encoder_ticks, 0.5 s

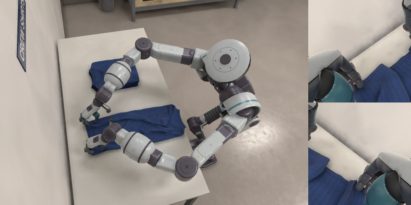R joints 128 32 -99 79 -114 57 -130, 963 -111 43, -1 0 -100, 99 10 -1, 38, tips 21 29 153, 30 87 155, 6 88 155. L joints 118 31 -82 79 56 -67 49, 960 92 45, 0 0 -100, -100 7 0, 38, tips 21 -29 153, 30 -87 155, 6 -88 155. Torso joints 292. Base. Camera 885 800 1509, -21 -53 -82, -96 29 6
3510,2412,925,2942,755,2698,566,38,21,29,153,30,87,155,6,88,155,3390,2397,1120,2950,2682,1284,2604,38,21,-29,153,30,-87,155,6,-88,155,292,0,0,2048

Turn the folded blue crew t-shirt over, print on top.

3494,2404,922,2927,745,2684,568,38,21,29,153,30,88,155,6,88,155,3376,2392,1119,2941,2667,1294,2612,38,21,-29,153,30,-88,155,6,-88,154,292,0,0,2048
